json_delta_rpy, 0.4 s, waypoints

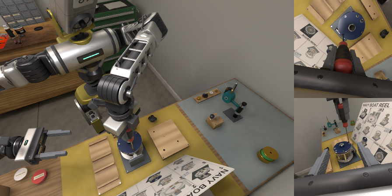R 366 -239 237, 44 88 -18, 89 -45 0, 66. L 481 -50 256, 0 0 -100, -41 91 0, 29. Base. Camera 716 -120 692, -55 37 -75, 60 80 -5

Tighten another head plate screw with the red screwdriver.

{"right": {"position": {"x": 0.4, "y": -0.1, "z": -0.1}}, "left": {"position": {"x": 0.1, "y": -2.0, "z": -3.0}, "rotation": {"roll": 0.0, "pitch": 0.3, "yaw": -51.7}, "grip": 0.00}}
